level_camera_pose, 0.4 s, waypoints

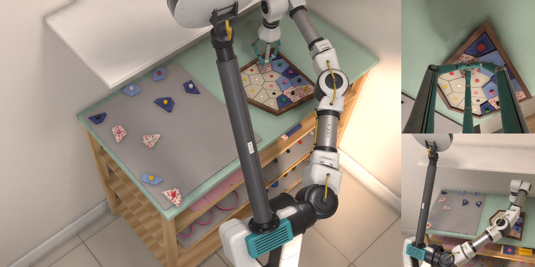R 256 1413 1350, 0 100 -1, 83 -1 -56, 10, tips 0 -11 199, 10 5 199, -11 6 200. Base. Camera 1445, 0 81 58, 100 0 0
R564853587500600499583499444010t500500500i500500500m500500500 B500500500

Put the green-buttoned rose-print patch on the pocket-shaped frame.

R564852588500600499583499444014t500499500i501501500m499501500
